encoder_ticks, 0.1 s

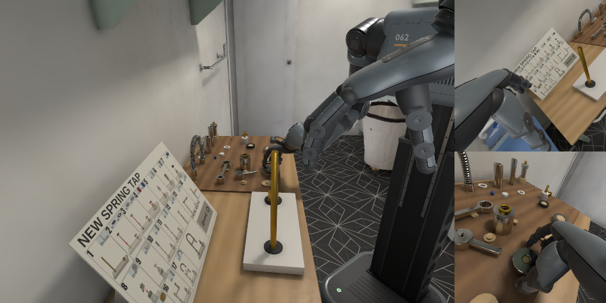R joints -23 14 -17 110 -32 -94 134, 348 -376 28, 30 -12 -95, -40 -92 -1, 42, tips 17 6 123, 27 86 125, 6 44 75, -13 40 67. L joints 67 49 -31 73 86 -83 -25, 699 213 421, 1 0 -100, -57 82 -1, 96, tips 17 13 122, 29 -106 123, 6 -107 125, -18 -107 121. Torso joints 778. Base. Camera 983 374 570, -46 -78 -42, -85 53 -6
1783,2205,1860,3302,1688,976,3569,42,17,6,123,27,86,125,6,44,75,-13,40,67,2809,2611,1700,2881,3026,1099,1765,96,17,13,122,29,-106,123,6,-107,125,-18,-107,121,778,0,0,2048

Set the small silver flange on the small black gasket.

1782,2206,1860,3303,1687,976,3569,36,17,11,123,26,81,125,6,44,74,-13,40,67,2809,2610,1700,2880,3025,1099,1764,96,17,13,122,29,-106,123,6,-107,125,-18,-107,121,778,0,0,2048
